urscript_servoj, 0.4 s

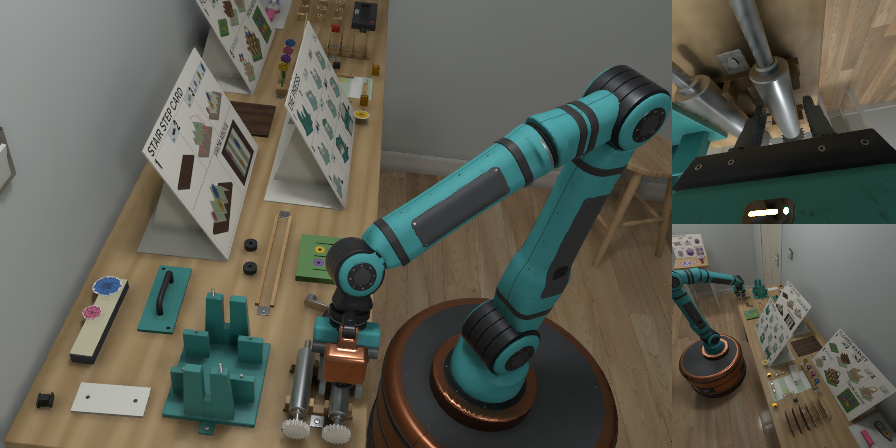R joints -9 -13 129 28 53 -74, 519 159 826, 16 41 -90, -93 38 1, 51. Camera 801 752 1783, -28 -69 -66, -95 30 9
servoj([-0.1599, -0.2209, 2.2490, 0.4901, 0.9303, -1.2860])
rq_move(136)

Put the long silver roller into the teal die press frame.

servoj([-0.1612, -0.2219, 2.2517, 0.4874, 0.9213, -1.2877])
rq_move(228)
